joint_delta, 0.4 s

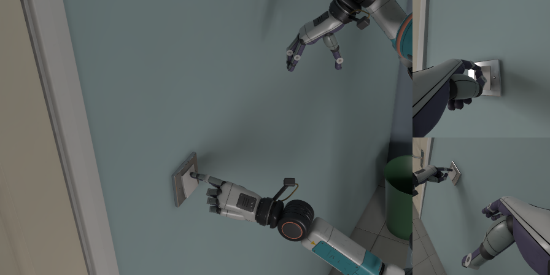R joints 141 14 -83 90 -76 100 -102, 380 59 1600, 0 0 -100, 100 0 0, 93, tips 15 -10 122, 21 103 119, 4 105 123, -13 105 119, -28 101 98. L joints 32 49 -12 104 53 -25 38, 638 270 1394, 69 -60 -41, -64 -25 -72, 0, tips 33 -78 94, 30 -113 114, 5 -29 74, -8 -26 69, -19 -29 64. Torso joints 621. Camera 544 1484 2482, 6 -79 -61, -100 -3 -6

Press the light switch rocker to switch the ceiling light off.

R499501500500499500499500 L382602604594555502541500t500500500i499502501m500500500r500500500l501500500
